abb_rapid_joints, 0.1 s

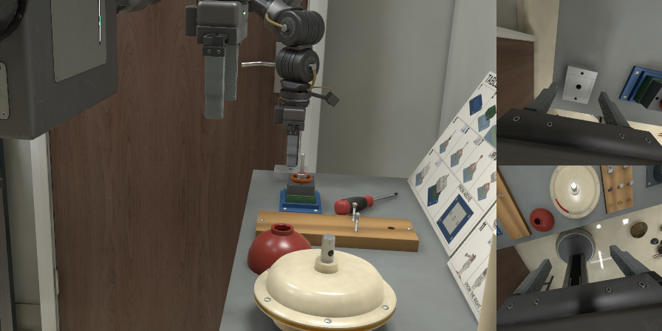R joints 123 22 -93 135 -74 28 -154, 363 -134 294, 0 0 -100, 0 -100 0, 110. L joints 100 65 -122 105 -67 -2 130, 438 479 55, 0 0 -100, 2 -100 0, 76. Torso joints 752. Base. Camera 475 -918 444, -9 95 -29, 99 11 4
T_ROB_R: MoveAbsJ [122.9,22.4,-93.3,134.9,-74.1,27.9,-154.5], vmax, fine, tool0;
T_ROB_R: g_MoveTo 110.0;
T_ROB_L: MoveAbsJ [99.9,64.6,-121.9,104.8,-66.9,-1.7,129.8], vmax, fine, tool0;
T_ROB_L: g_MoveTo 76.5;
Set_torso [752.4];
Set_base [0.0,0.0,0.0];

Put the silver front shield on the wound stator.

T_ROB_R: MoveAbsJ [122.9,22.5,-93.3,135.0,-74.0,27.9,-154.4], vmax, fine, tool0;
T_ROB_L: MoveAbsJ [99.6,64.6,-121.9,104.9,-66.7,-1.7,129.7], vmax, fine, tool0;
